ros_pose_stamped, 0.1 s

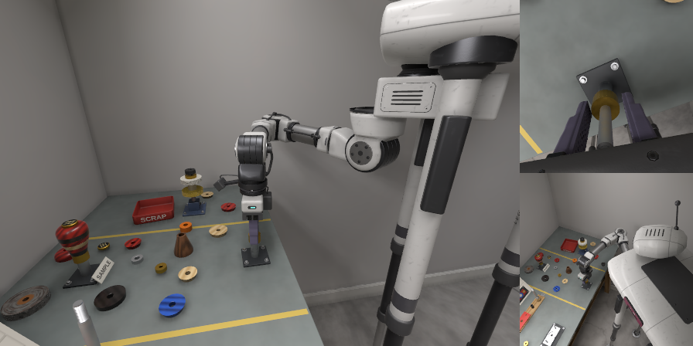R 468 237 72, 0 0 -100, 49 -87 0, 39. Base. Camera 192 670 421, 48 -81 -33, -87 -50 -2
pose: {position: {x: 0.4677, y: 0.2366, z: 0.0723}, orientation: {x: 0.968, y: 0.252, z: 0.001, w: 0.002}}
gripper: {position: 0.0389}
base: {forward: 0.0000, left: 0.0000, turn_left: 0.000}

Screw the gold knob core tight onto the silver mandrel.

pose: {position: {x: 0.4676, y: 0.2366, z: 0.0723}, orientation: {x: 0.968, y: 0.251, z: 0.001, w: 0.002}}
gripper: {position: 0.0203}
base: {forward: -0.0002, left: -0.0001, turn_left: 0.000}
